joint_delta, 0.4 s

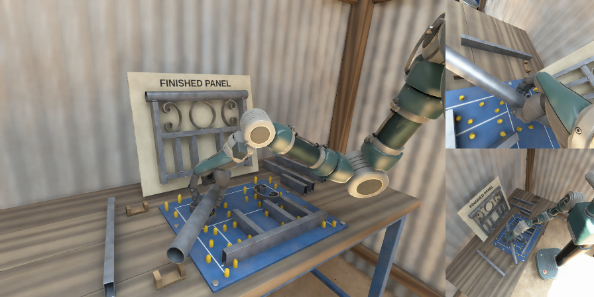R joints 14 19 -27 114 10 -82 23, 507 -72 91, 1 0 -100, 99 16 1, 30, tips 15 24 124, 24 69 125, 6 69 126, -10 42 56, -22 42 51. Torso joints 750. Base. Camera 265 415 400, 37 -88 -30, -92 -40 3

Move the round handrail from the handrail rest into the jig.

R463505562525424447599485t502529490i498485496m499483494r500500500l501499501 B500500500
